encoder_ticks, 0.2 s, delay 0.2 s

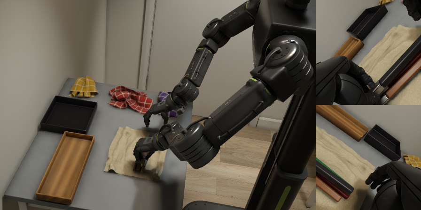R joints 34 32 -90 97 -5 -61 99, 404 -67 64, 1 13 -99, 100 -5 0, 52, tips 13 7 104, 18 72 105, 3 72 105, -11 72 102, -24 74 92. L joints 47 32 -109 92 -5 -51 99, 421 92 46, 3 -2 -100, -98 22 -4, 7, tips 14 -29 105, 18 -50 106, 3 -48 105, -10 -46 102, -23 -45 92. Torso joints 913. Base. Camera 336 1093 1111, 5 -78 -63, -98 -15 11
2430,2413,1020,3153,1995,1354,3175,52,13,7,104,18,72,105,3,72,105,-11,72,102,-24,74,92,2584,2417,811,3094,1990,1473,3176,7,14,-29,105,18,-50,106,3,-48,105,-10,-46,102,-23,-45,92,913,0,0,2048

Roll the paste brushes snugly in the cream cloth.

2430,2413,1020,3152,1995,1355,3175,52,13,7,104,18,72,105,3,72,105,-11,72,102,-23,74,92,2588,2411,807,3061,1989,1517,3165,0,14,-46,99,18,-41,103,4,-45,104,-11,-44,102,-23,-45,92,913,0,0,2048
